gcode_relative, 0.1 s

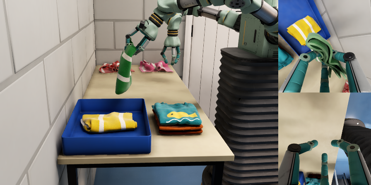R 457 -215 159, 0 1 -100, -86 50 0, 42, tips 0 -29 146, 25 14 147, -25 14 146. L 719 189 294, 63 0 -78, 78 0 63, 12, tips 0 18 147, 10 -4 147, -11 -6 148. Base. Camera 796 1385 506, -9 -95 -31, -100 9 1

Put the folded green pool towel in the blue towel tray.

T1 G91 G1 X0.1 Y0.4 Z0.0
T2 G91 G1 X0.1 Y0.4 Z-0.2 A0.0 B0.0 C0.0 S0.0
M100 (base) 14.1 27.4 0.0
